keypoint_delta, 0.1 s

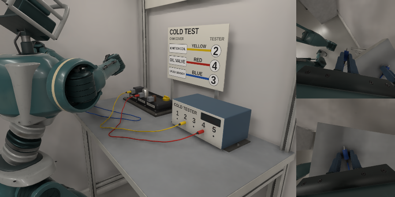R -375 409 1235, -28 94 20, 56 -1 83, 28. L -447 361 1059, -32 94 7, 22 1 98, 12. Base. Camera 424, 0 29 96, 100 1 0

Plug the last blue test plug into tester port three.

R500504500516499522485500476 L500500501498501487503501510 B500500500
